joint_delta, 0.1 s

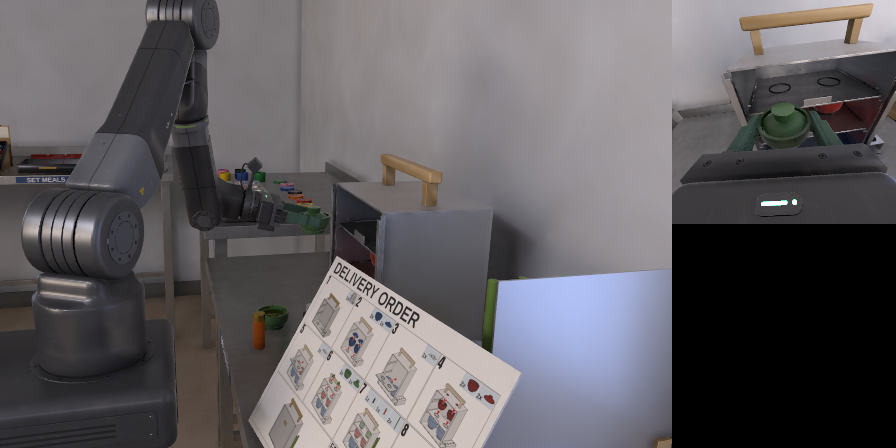R joints -61 52 110 -109 71 -18, 469 367 1010, 97 -10 -21, -10 -99 0, 70. Torso joints 508. Base. Camera 169 -844 1306, 27 93 -24, 96 -27 3

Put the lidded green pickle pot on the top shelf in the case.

R512486510487496497490 B500500500
